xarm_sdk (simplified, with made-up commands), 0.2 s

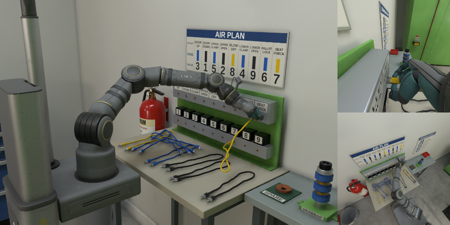R 633 -219 1053, 65 -18 -74, -28 -96 0, 5, tips 7 27 89, 15 52 92, 5 37 53. Base. Camera -360 -957 1426, 58 76 -28, 80 -61 0
arm.set_servo_cartesian([632.5, -218.8, 1053.3, -179.6, -42.3, -16.5])
arm.set_gripper_position(52)
arm.move_thumb(6.5, 26.9, 89.4)
arm.move_index(15.0, 51.5, 92.1)
arm.move_middle(5.0, 37.4, 52.7)
base.move(0.0, 0.0, 0.0)

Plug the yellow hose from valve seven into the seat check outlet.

arm.set_servo_cartesian([621.6, -219.3, 1066.4, -179.6, -42.3, -16.5])
arm.set_gripper_position(159)
arm.move_thumb(12.2, 20.0, 90.5)
arm.move_index(14.0, 58.6, 91.4)
arm.move_middle(5.0, 36.3, 58.4)
base.move(-0.1, -0.1, 0.0)
